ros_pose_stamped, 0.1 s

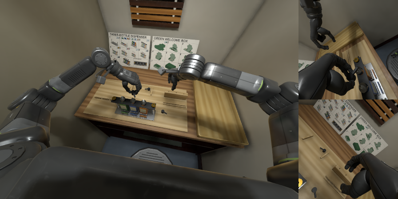R 471 -58 272, -1 0 -100, 98 20 -1, 40, tips 14 19 124, 24 74 125, 6 74 125, -10 40 66, -21 39 59. L 396 150 264, 0 0 -100, -13 99 0, 15, tips 15 -30 124, 24 -61 126, 6 -60 125, -10 -42 56, -22 -41 51. Base. Camera 65 12 690, 56 8 -82, 15 -99 0
right_pose: {position: {x: 0.4706, y: -0.0583, z: 0.2723}, orientation: {x: -0.634, y: -0.773, z: 0.003, w: 0.001}}
right_gripper: {position: 0.0398}
right_thumb: {thumb_x: 0.0143, thumb_y: 0.0193, thumb_z: 0.1239}
right_index: {index_x: 0.0241, index_y: 0.0740, index_z: 0.1254}
right_middle: {middle_x: 0.0061, middle_y: 0.0742, middle_z: 0.1255}
right_ring: {ring_x: -0.0097, ring_y: 0.0404, ring_z: 0.0658}
right_little: {little_x: -0.0212, little_y: 0.0388, little_z: 0.0593}
left_pose: {position: {x: 0.3962, y: 0.1502, z: 0.2643}, orientation: {x: -0.066, y: 0.998, z: 0.000, w: 0.001}}
left_gripper: {position: 0.0153}
left_thumb: {thumb_x: 0.0150, thumb_y: -0.0300, thumb_z: 0.1239}
left_index: {index_x: 0.0238, index_y: -0.0608, index_z: 0.1257}
left_middle: {middle_x: 0.0064, middle_y: -0.0598, middle_z: 0.1253}
left_ring: {ring_x: -0.0098, ring_y: -0.0424, ring_z: 0.0561}
left_little: {little_x: -0.0215, little_y: -0.0415, little_z: 0.0511}
base: {forward: 0.0000, left: 0.0000, turn_left: 0.000}

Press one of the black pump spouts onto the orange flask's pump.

right_pose: {position: {x: 0.4704, y: -0.0584, z: 0.2724}, orientation: {x: -0.634, y: -0.773, z: 0.003, w: 0.002}}
right_gripper: {position: 0.0399}
right_thumb: {thumb_x: 0.0140, thumb_y: 0.0190, thumb_z: 0.1239}
right_index: {index_x: 0.0241, index_y: 0.0745, index_z: 0.1255}
right_middle: {middle_x: 0.0060, middle_y: 0.0745, middle_z: 0.1254}
right_ring: {ring_x: -0.0098, ring_y: 0.0401, ring_z: 0.0655}
right_little: {little_x: -0.0209, little_y: 0.0388, little_z: 0.0595}
left_pose: {position: {x: 0.3989, y: 0.1200, z: 0.2595}, orientation: {x: 0.089, y: 0.996, z: 0.000, w: 0.001}}
left_gripper: {position: 0.0003}
left_thumb: {thumb_x: 0.0169, thumb_y: -0.0439, thumb_z: 0.1203}
left_index: {index_x: 0.0230, index_y: -0.0537, index_z: 0.1231}
left_middle: {middle_x: 0.0056, middle_y: -0.0544, middle_z: 0.1229}
left_ring: {ring_x: -0.0100, ring_y: -0.0422, ring_z: 0.0560}
left_little: {little_x: -0.0211, little_y: -0.0415, little_z: 0.0512}
base: {forward: 0.0000, left: 0.0001, turn_left: 0.000}
